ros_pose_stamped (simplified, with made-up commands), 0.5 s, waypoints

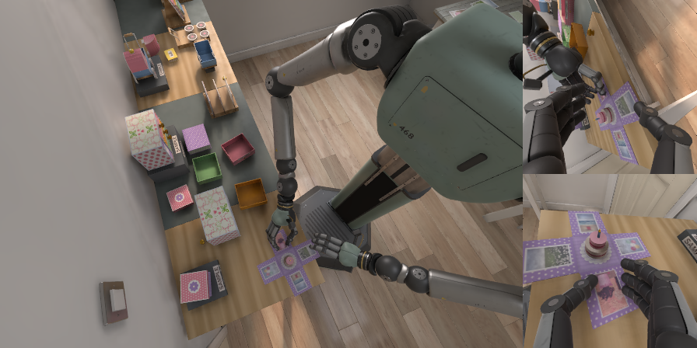R 416 -61 25, 52 60 -61, 85 -43 30, 34, tips 0 -27 145, 23 25 147, 0 25 147, -23 25 147. L 311 36 63, 42 -73 -54, -27 47 -84, 71, tips 0 45 144, 23 -44 146, 0 -44 146, -23 -44 147. Base. Camera 545 -3 1003, -22 -32 -92, -81 58 -1
right_pose: {position: {x: 0.4162, y: -0.0606, z: 0.0253}, orientation: {x: -0.730, y: -0.523, z: -0.427, w: 0.103}}
right_gripper: {position: 0.0338}
right_thumb: {thumb_x: 0.0000, thumb_y: -0.0270, thumb_z: 0.1448}
right_index: {index_x: 0.0230, index_y: 0.0245, index_z: 0.1468}
right_middle: {middle_x: 0.0000, middle_y: 0.0245, middle_z: 0.1468}
right_ring: {ring_x: -0.0230, ring_y: 0.0247, ring_z: 0.1466}
left_pose: {position: {x: 0.3110, y: 0.0356, z: 0.0632}, orientation: {x: -0.224, y: 0.850, z: -0.461, w: 0.125}}
left_gripper: {position: 0.0715}
left_thumb: {thumb_x: 0.0000, thumb_y: 0.0451, thumb_z: 0.1445}
left_index: {index_x: 0.0230, index_y: -0.0437, index_z: 0.1462}
left_middle: {middle_x: 0.0000, middle_y: -0.0440, middle_z: 0.1465}
left_ring: {ring_x: -0.0230, ring_y: -0.0442, ring_z: 0.1468}
base: {forward: 0.0000, left: 0.0000, turn_left: 0.000}

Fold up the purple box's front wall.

right_pose: {position: {x: 0.4143, y: -0.0616, z: 0.0177}, orientation: {x: -0.733, y: -0.524, z: -0.420, w: 0.108}}
right_gripper: {position: 0.0358}
right_thumb: {thumb_x: 0.0000, thumb_y: -0.0288, thumb_z: 0.1460}
right_index: {index_x: 0.0230, index_y: 0.0247, index_z: 0.1466}
right_middle: {middle_x: 0.0000, middle_y: 0.0247, middle_z: 0.1466}
right_ring: {ring_x: -0.0230, ring_y: 0.0234, ring_z: 0.1473}
left_pose: {position: {x: 0.3129, y: 0.0337, z: 0.0496}, orientation: {x: -0.224, y: 0.849, z: -0.461, w: 0.124}}
left_gripper: {position: 0.0723}
left_thumb: {thumb_x: 0.0000, thumb_y: 0.0462, thumb_z: 0.1444}
left_index: {index_x: 0.0230, index_y: -0.0441, index_z: 0.1462}
left_middle: {middle_x: 0.0000, middle_y: -0.0439, middle_z: 0.1465}
left_ring: {ring_x: -0.0230, ring_y: -0.0443, ring_z: 0.1463}
